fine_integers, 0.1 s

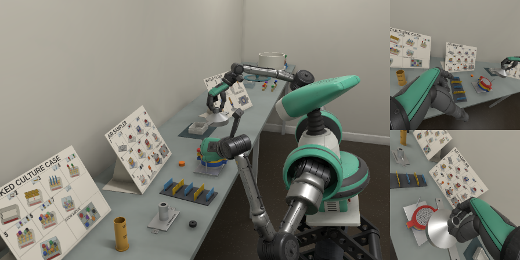R 551 -250 271, -1 0 -100, 85 53 -1, 14, tips 15 29 123, 24 60 125, 3 56 124, -10 43 56, -22 41 51. L 378 294 317, -1 -82 -57, -100 1 0, 68, tips 15 9 124, 15 -103 125, 6 -44 74, -10 -40 66, -21 -39 60. Base. Camera 59 1373 828, 33 -87 -36, -94 -35 -1
55144,-24966,27072,-15170,-27471,69,1439,1541,2894,12346,2416,6037,12532,265,5630,12395,-1023,4282,5556,-2181,4144,5065,37832,29426,31694,16385,-16474,8496,6788,1503,949,12384,1465,-10304,12455,617,-4375,7391,-1011,-4005,6586,-2118,-3888,5962,0,0,0

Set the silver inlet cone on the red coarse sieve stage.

55238,-20662,26334,-13341,-28405,74,11,1811,5922,11093,2049,4194,11795,482,4211,11595,-1058,4228,5595,-2104,4059,5144,37804,29446,31700,16377,-16472,8502,6757,1491,961,12414,1459,-10301,12458,618,-4355,7347,-1016,-4012,6573,-2154,-3874,5970,-4,-14,-2
